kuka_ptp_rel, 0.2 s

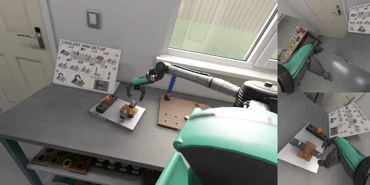R joints 99 104 -94 98 105 -50 -24, 440 -538 107, 1 1 -100, 98 21 1, 46, tips 15 16 125, 24 77 125, 7 78 125, -10 41 60, -22 40 54. L joints 122 -4 -49 55 51 -112 45, 556 -38 488, 0 0 -100, -100 0 0, 96, tips 15 12 123, 21 -106 124, 4 -106 125, -13 -107 122, -28 -104 102. Torso joints 199. Base. Head -53 26. Camera 136 -74 488, 45 -72 -53, -79 -60 14

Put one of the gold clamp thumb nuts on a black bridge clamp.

R: PTP_REL {A1 -1.14, A2 5.42, A3 2.18, A4 3.33, A5 -3.18, A6 -0.24, A7 5.65}
R: GRIP(47.4)
R: SET_index({index_x -1.0, index_y 0.1, index_z 0.1})
R: SET_ring({ring_x 0.1, ring_y -1.0, ring_z 4.0})
R: SET_little({little_x 0.8, little_y -0.9, little_z 3.4})
L: PTP_REL {A1 0.04, A2 -0.05, A3 -0.02, A4 -0.11, A5 0.00, A6 0.04, A7 -0.04}
